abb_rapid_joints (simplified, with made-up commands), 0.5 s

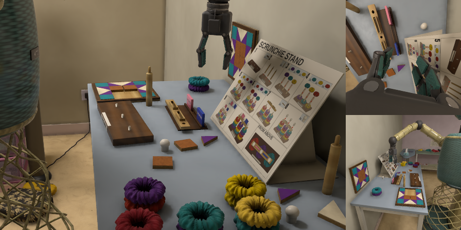R joints 123 10 58 97 -57 -65 -4, 695 128 204, 0 0 -100, 96 -26 0, 61. Torso joints 608. Base. Camera 586 -1036 474, -1 93 -36, 100 2 3
MoveAbsJ [123.0,9.7,58.2,96.7,-57.4,-64.8,-4.5], v10, fine, tool0;
g_MoveTo 60.6;
Set_torso [607.6];
Set_base [0.0,0.0,0.0];

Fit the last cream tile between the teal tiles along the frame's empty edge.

MoveAbsJ [122.9,17.0,55.0,100.7,-60.4,-63.6,-8.8], v200, fine, tool0;
Set_base [0.3,0.0,0.0];
